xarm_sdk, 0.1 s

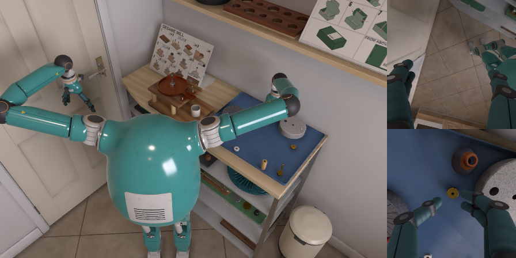R 395 -576 61, 1 0 -100, -38 -92 0, 32, tips 0 -25 145, 12 24 146, -12 24 147. L 251 378 239, 0 -1 -100, -35 -94 1, 126, tips 0 75 145, 12 -74 147, -12 -74 147. Base. Camera -796 -186 1198, 69 2 -73, 2 -100 0
right.set_servo_cartesian([394.7, -576.3, 60.9, 180.0, -0.4, -22.4])
right.set_gripper_position(215)
right.move_thumb(0.0, -25.1, 145.3)
right.move_index(11.5, 23.8, 146.2)
right.move_middle(-11.5, 24.0, 146.8)
left.set_servo_cartesian([251.1, 377.9, 239.2, 179.7, -0.2, -20.4])
left.set_gripper_position(850)
left.move_thumb(0.0, 75.1, 145.4)
left.move_index(11.5, -74.1, 146.5)
left.move_middle(-11.5, -74.1, 146.5)
base.move(0.0, 0.0, 0.0)

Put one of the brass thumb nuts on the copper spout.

right.set_servo_cartesian([394.7, -576.3, 42.9, 180.0, -0.3, -22.5])
right.set_gripper_position(220)
right.move_thumb(0.0, -25.4, 145.3)
right.move_index(11.5, 23.9, 146.2)
right.move_middle(-11.5, 24.6, 146.8)
left.set_servo_cartesian([251.3, 377.8, 239.1, 179.7, -0.2, -20.4])
